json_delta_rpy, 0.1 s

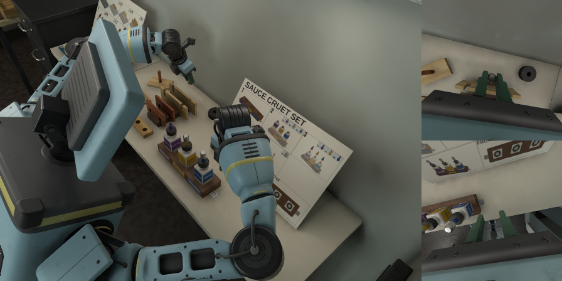R 475 -202 172, 0 1 -100, -1 -100 -1, 34. L 693 280 121, 36 1 -93, 0 -100 -1, 18. Base. Camera 82 -590 897, 44 52 -73, 77 -63 1

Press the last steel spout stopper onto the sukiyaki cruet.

{"left": {"position": {"x": -17.5, "y": -14.8, "z": 7.5}, "grip": 0.07}}
